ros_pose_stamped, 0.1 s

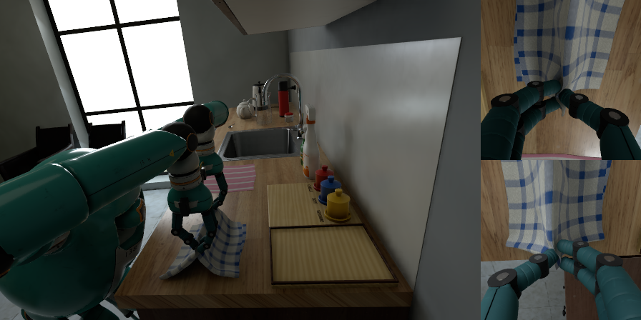R 408 -187 92, 0 2 -100, 100 0 0, 0, tips 0 -11 145, 12 4 147, -12 4 146. L 407 -21 93, 0 -1 -100, -100 -2 0, 0, tips 0 6 144, 12 -8 145, -12 -7 146. Base. Camera 570 -633 456, -11 92 -37, 99 7 -11
right_pose: {position: {x: 0.4079, y: -0.1875, z: 0.0924}, orientation: {x: -0.707, y: -0.707, z: -0.008, w: 0.009}}
right_gripper: {position: 0.0000}
right_thumb: {thumb_x: 0.0000, thumb_y: -0.0110, thumb_z: 0.1450}
right_index: {index_x: 0.0115, index_y: 0.0038, index_z: 0.1468}
right_middle: {middle_x: -0.0115, middle_y: 0.0044, middle_z: 0.1463}
left_pose: {position: {x: 0.4067, y: -0.0212, z: 0.0932}, orientation: {x: 0.712, y: -0.702, z: 0.005, w: 0.006}}
left_gripper: {position: 0.0000}
left_thumb: {thumb_x: 0.0000, thumb_y: 0.0061, thumb_z: 0.1444}
left_index: {index_x: 0.0115, index_y: -0.0084, index_z: 0.1455}
left_middle: {middle_x: -0.0115, middle_y: -0.0070, middle_z: 0.1464}
base: {forward: 0.0000, left: 0.0000, turn_left: 0.000}

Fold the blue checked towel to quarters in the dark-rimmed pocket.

right_pose: {position: {x: 0.4230, y: -0.1967, z: 0.1384}, orientation: {x: -0.676, y: -0.737, z: -0.008, w: 0.009}}
right_thumb: {thumb_x: 0.0000, thumb_y: -0.0006, thumb_z: 0.1403}
right_index: {index_x: 0.0115, index_y: -0.0048, index_z: 0.1429}
right_middle: {middle_x: -0.0115, middle_y: -0.0024, middle_z: 0.1435}
left_pose: {position: {x: 0.4094, y: -0.0351, z: 0.1392}, orientation: {x: 0.739, y: -0.673, z: 0.009, w: 0.008}}
left_thumb: {thumb_x: 0.0000, thumb_y: -0.0022, thumb_z: 0.1407}
left_index: {index_x: 0.0115, index_y: -0.0027, index_z: 0.1434}
left_middle: {middle_x: -0.0115, middle_y: 0.0000, middle_z: 0.1435}
